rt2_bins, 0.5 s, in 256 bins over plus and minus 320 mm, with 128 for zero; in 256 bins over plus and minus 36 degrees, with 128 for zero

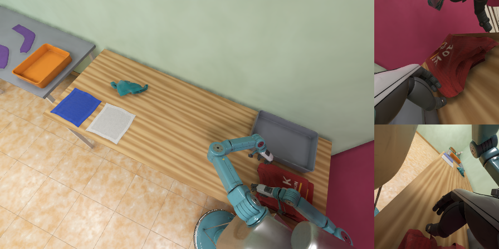R 265 183 115, 0 -1 -100, -25 97 -1, 36, tips 15 22 124, 21 72 126, 4 72 125. L 456 284 106, 4 -8 -100, -38 92 -9, 26, tips 15 -27 124, 21 -67 125, 5 -67 125. Base. Camera -213 437 1296, 35 28 -90, 74 -66 8

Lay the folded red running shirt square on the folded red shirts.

0 148 112 133 137 130 132 160 128 128 128 128 128 128 128 128 128 128 128 128 128 128 128 186 128 128 128 128 128 128 128 128 128 128 128 128
